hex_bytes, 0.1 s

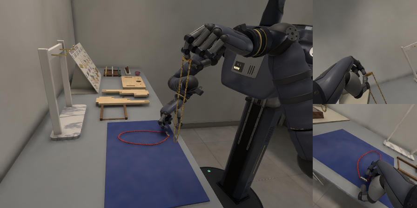R 97 417 656, 11 96 -25, -94 1 -35, 20, tips 17 23 106, 17 71 107, 6 44 74, -10 40 66, -21 39 59. L 74 76 405, -71 70 -4, 65 68 33, 0, tips 18 -36 107, 19 -54 108, 7 -45 63, -10 -44 55, -22 -42 50. Base. Camera 1249, 3 42 91, 100 -8 0

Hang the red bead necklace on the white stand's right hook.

7EA82183E7D780882FD8580E8418008007CC801800800800800800800800800800800800800800800800FFF800800800800800800800800800800800800800800800800800800
